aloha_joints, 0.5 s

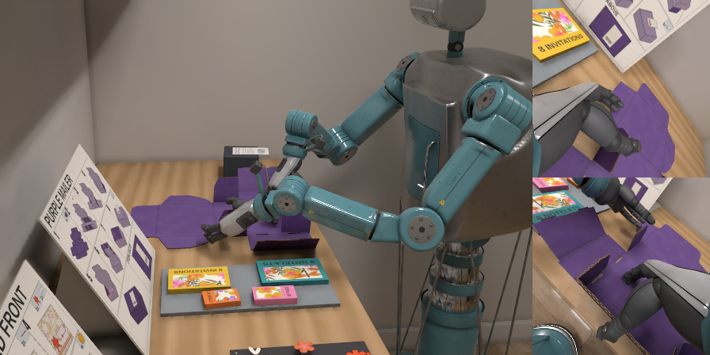R joints 47 13 -45 104 35 -99 49, 456 -24 39, -36 16 -92, 92 19 -33, 96, tips 16 -9 122, 21 106 124, 4 106 125. L joints 40 11 -24 81 37 -51 98, 659 59 68, 34 -91 -21, -68 -40 62, 70, tips 15 -4 124, 21 -90 125, 4 -90 125. Torso joints 275. Base. Camera 763 1418 627, -15 -93 -32, -99 15 2
[0.703, 0.194, -0.415, 1.411, 0.648, -0.883, 1.718, 0.73, 0.015, -0.004, 0.124, 0.021, -0.090, 0.125, 0.004, -0.090, 0.125, 0.821, 0.232, -0.784, 1.822, 0.618, -1.722, 0.853, 1.00, 0.016, -0.009, 0.122, 0.021, 0.106, 0.124, 0.004, 0.106, 0.125, 0.275, 0.000, 0.000, 0.000]

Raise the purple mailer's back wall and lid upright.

[0.754, 0.187, -0.649, 1.387, 0.520, -0.779, 1.979, 0.73, 0.015, -0.004, 0.124, 0.021, -0.090, 0.125, 0.004, -0.090, 0.125, 0.817, 0.232, -0.783, 1.802, 0.629, -1.729, 0.850, 1.00, 0.014, -0.007, 0.123, 0.021, 0.106, 0.124, 0.001, 0.103, 0.127, 0.274, 0.000, 0.000, 0.000]
